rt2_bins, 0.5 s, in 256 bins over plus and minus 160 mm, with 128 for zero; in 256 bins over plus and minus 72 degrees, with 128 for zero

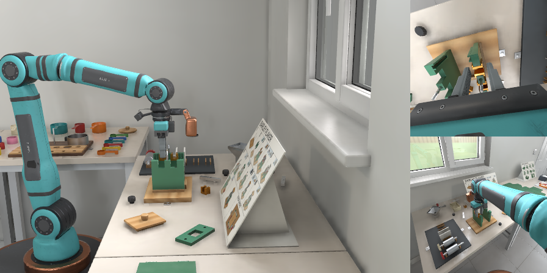R 530 7 122, 0 0 -100, -27 96 0, 33. Camera 1094 -1551 586, -25 94 -24, 97 25 -2

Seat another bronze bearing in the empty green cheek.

0 189 139 153 128 134 151 159
